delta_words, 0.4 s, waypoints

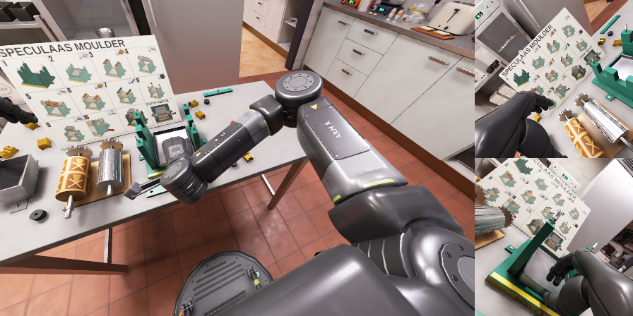R -172 423 309, -16 91 39, -38 -42 82, 17, tips 15 31 125, 24 62 125, 6 62 125, -10 40 66, -22 39 59. L -426 251 217, 0 100 0, 23 0 -97, 96, tips 15 12 123, 21 -106 124, 4 -106 125, -13 -107 122, -28 -104 102. Base. Camera 1266, 5 80 60, 100 -6 0

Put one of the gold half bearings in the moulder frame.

R right 1 up 34 near 4 tipaway 0 open 1t500500499i500500500m500501500r500500500l500500499 L right 0 B500500500
